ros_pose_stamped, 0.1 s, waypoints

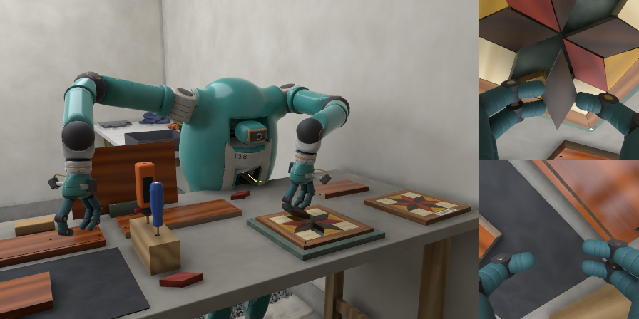R 427 -639 66, 10 -10 -99, -74 66 -14, 46, tips 0 -33 130, 12 31 131, -12 31 131. L 519 -65 51, -14 -9 -99, 40 -92 2, 29, tips 0 25 130, 12 -22 131, -12 -21 131. Base. Camera 1393 -708 432, -86 46 -21, 47 88 -1
right_pose: {position: {x: 0.4266, y: -0.6389, z: 0.0661}, orientation: {x: -0.406, y: 0.911, z: -0.067, w: 0.026}}
right_gripper: {position: 0.0464}
right_thumb: {thumb_x: 0.0000, thumb_y: -0.0326, thumb_z: 0.1298}
right_index: {index_x: 0.0115, index_y: 0.0309, index_z: 0.1311}
right_middle: {middle_x: -0.0115, middle_y: 0.0308, middle_z: 0.1309}
left_pose: {position: {x: 0.5190, y: -0.0650, z: 0.0512}, orientation: {x: 0.976, y: 0.202, z: -0.078, w: 0.028}}
left_gripper: {position: 0.0293}
left_thumb: {thumb_x: 0.0000, thumb_y: 0.0250, thumb_z: 0.1297}
left_index: {index_x: 0.0115, index_y: -0.0219, index_z: 0.1307}
left_middle: {middle_x: -0.0115, middle_y: -0.0209, middle_z: 0.1310}
base: {forward: 0.0000, left: 0.0000, turn_left: 0.000}

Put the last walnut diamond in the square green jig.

right_pose: {position: {x: 0.4265, y: -0.6395, z: 0.0651}, orientation: {x: -0.405, y: 0.912, z: -0.070, w: 0.024}}
right_gripper: {position: 0.0467}
right_thumb: {thumb_x: 0.0000, thumb_y: -0.0328, thumb_z: 0.1298}
right_index: {index_x: 0.0115, index_y: 0.0310, index_z: 0.1311}
right_middle: {middle_x: -0.0115, middle_y: 0.0315, middle_z: 0.1308}
left_pose: {position: {x: 0.5235, y: -0.0606, z: 0.0412}, orientation: {x: 0.977, y: 0.206, z: -0.056, w: 0.013}}
left_gripper: {position: 0.0147}
left_thumb: {thumb_x: 0.0000, thumb_y: 0.0157, thumb_z: 0.1246}
left_index: {index_x: 0.0115, index_y: -0.0140, index_z: 0.1280}
left_middle: {middle_x: -0.0115, middle_y: -0.0129, middle_z: 0.1276}
base: {forward: 0.0000, left: -0.0001, turn_left: 0.000}
